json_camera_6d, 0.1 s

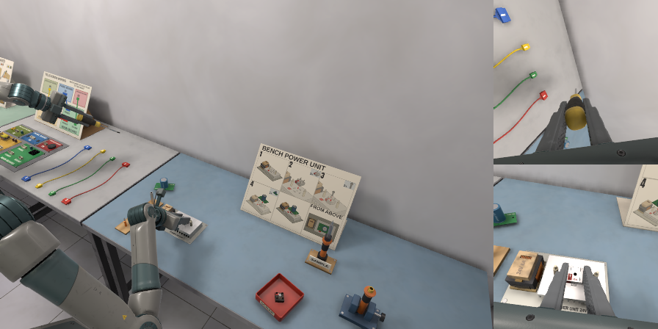R -250 213 1219, 32 19 93, 87 32 -37, 27. L -718 -199 1394, 61 28 74, 45 -89 -3, 29. Base. Camera 938, 5 -82 -58
{"right": {"position": [-0.250, 0.213, 1.219], "rotation": [0.367, -0.928, 0.067, 0.874, 0.319, -0.366], "gripper": 0.027}, "left": {"position": [-0.718, -0.199, 1.394], "rotation": [-0.652, -0.353, 0.671, 0.450, -0.892, -0.033], "gripper": 0.029}, "base": [0.000, 0.000, 0.000]}

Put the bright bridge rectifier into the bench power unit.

{"right": {"position": [-0.250, 0.214, 1.221], "rotation": [0.369, -0.927, 0.069, 0.874, 0.320, -0.365], "gripper": 0.037}, "left": {"position": [-0.718, -0.199, 1.394], "rotation": [-0.652, -0.353, 0.672, 0.449, -0.893, -0.033], "gripper": 0.019}, "base": [0.000, 0.000, 0.000]}
